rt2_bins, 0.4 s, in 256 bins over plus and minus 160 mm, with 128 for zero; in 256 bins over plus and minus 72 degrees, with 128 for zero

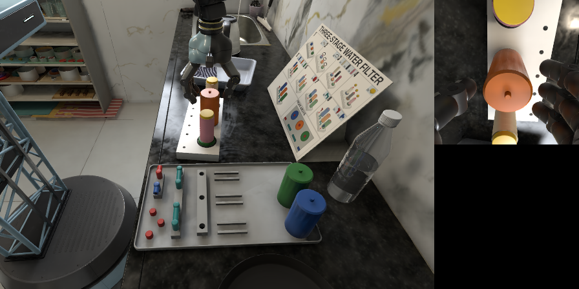R 672 -2 140, 0 0 -100, -99 16 0, 77, tips 0 -50 176, 30 47 177, 0 50 178, -30 46 178. Base. Camera 618 -619 516, 9 72 -69, 99 -10 3

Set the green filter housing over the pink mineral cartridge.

0 128 128 130 128 128 128 138 128 129 129 128 128 129 128 124 128 128 128 128 128 128 128
